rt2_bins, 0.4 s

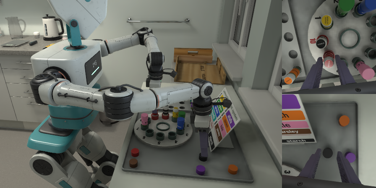R 631 -190 59, 15 -2 -99, -17 -99 0, 46. L 414 71 77, -1 0 -100, 0 -100 0, 36. Base. Camera 490 -912 642, -13 89 -44, 99 14 -1

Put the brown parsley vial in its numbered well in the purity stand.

0 128 128 128 128 128 128 163 128 128 136 128 128 128 172 128 128 128
